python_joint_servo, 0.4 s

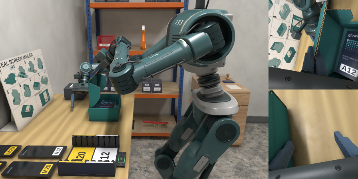R joints 49 14 -38 53 72 -79 -75, 575 -81 813, 0 61 -79, 100 0 0, 89. L joints 65 15 -74 110 28 -82 -12, 491 -67 993, 66 -33 -67, -71 0 -70, 2. Torso joints 407. Base. Camera 275 1017 1252, 3 -95 -30, -100 -3 0
right.servo_j([0.847, 0.250, -0.659, 0.920, 1.261, -1.376, -1.308])
right.gripper.move(0.089)
left.servo_j([1.133, 0.262, -1.292, 1.922, 0.494, -1.426, -0.213])
left.gripper.move(0.002)
torso.move(0.407)
base.move(0.000, 0.000, 0.000)

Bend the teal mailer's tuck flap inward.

right.servo_j([0.846, 0.251, -0.659, 0.926, 1.261, -1.378, -1.303])
right.gripper.move(0.090)
left.servo_j([1.084, 0.291, -1.446, 2.003, 0.092, -1.382, -0.116])
left.gripper.move(0.000)
torso.move(0.406)
